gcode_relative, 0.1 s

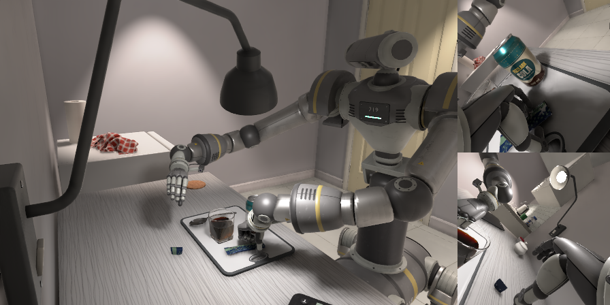R 673 -342 133, 38 42 -82, 40 73 56, 70, tips 12 -2 105, 18 81 105, 3 81 106, -11 81 102, -23 82 89. L 543 -152 10, 0 0 -100, 35 94 0, 23, tips 13 -14 91, 14 -64 92, 6 -37 61, -8 -34 54, -18 -33 48. Camera 1121 415 534, -62 -73 -28, -76 65 0

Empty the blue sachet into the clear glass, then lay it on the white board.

T1 G91 G1 X0.0 Y0.0 Z0.0 A0.0 B0.0 C0.0 S70.2
T2 G91 G1 X0.0 Y0.0 Z0.0 A0.0 B0.0 C0.0 S25.3
T2 M100 (thumb) 0.0 2.1 0.0
T2 M100 (index) 0.0 -2.4 0.0
